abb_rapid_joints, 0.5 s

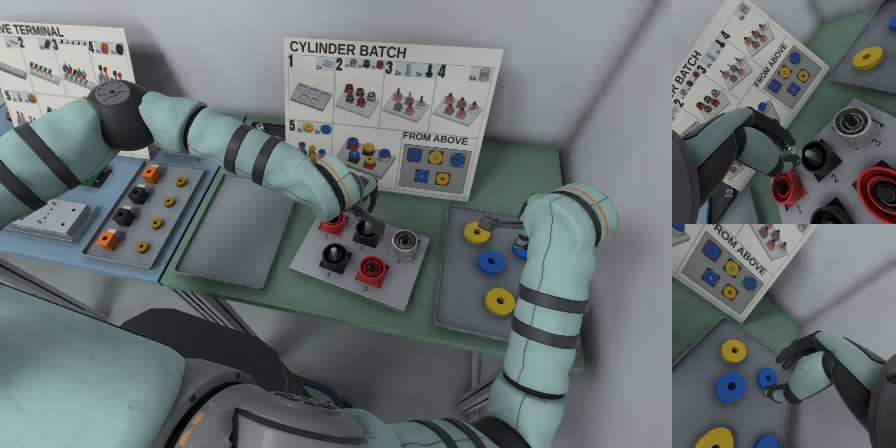R joints 16 42 19 110 73 -111 47, 465 -449 121, 0 0 -100, 99 -16 0, 32, tips 13 17 105, 20 62 106, 6 62 105. L joints 99 3 -89 77 81 -89 124, 450 -178 100, 0 0 -100, -99 11 0, 12, tips 13 -26 104, 20 -50 105, 6 -52 105. Torso joints 283. Base. Camera 74 -296 661, 50 24 -83, 32 -94 -8
T_ROB_R: MoveAbsJ [16.1,41.5,19.2,109.9,73.1,-111.5,47.1], vmax, fine, tool0;
T_ROB_R: g_MoveTo 32.3;
T_ROB_R: Set_thumb [12.6,17.1,104.9];
T_ROB_R: Set_index [20.0,62.0,105.9];
T_ROB_R: Set_middle [5.6,62.0,105.2];
T_ROB_L: MoveAbsJ [98.9,3.0,-89.3,77.2,81.1,-89.4,123.9], vmax, fine, tool0;
T_ROB_L: g_MoveTo 12.2;
T_ROB_L: Set_thumb [12.6,-26.1,103.9];
T_ROB_L: Set_index [19.8,-49.8,105.3];
T_ROB_L: Set_middle [5.7,-52.0,104.5];
Set_torso [282.5];
Set_base [0.0,0.0,0.0];

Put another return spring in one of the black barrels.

T_ROB_R: MoveAbsJ [16.1,41.5,19.2,109.9,73.1,-111.4,47.0], vmax, fine, tool0;
T_ROB_R: g_MoveTo 32.6;
T_ROB_R: Set_thumb [12.8,16.9,104.9];
T_ROB_R: Set_index [20.0,62.1,105.8];
T_ROB_R: Set_middle [5.5,62.2,105.1];
T_ROB_L: MoveAbsJ [98.0,1.5,-89.7,75.4,79.5,-88.3,123.6], vmax, fine, tool0;
T_ROB_L: g_MoveTo 0.0;
T_ROB_L: Set_thumb [13.6,-29.8,103.2];
T_ROB_L: Set_index [20.0,-48.1,104.1];
T_ROB_L: Set_middle [5.4,-50.7,103.9];
Set_base [0.1,0.0,0.0];
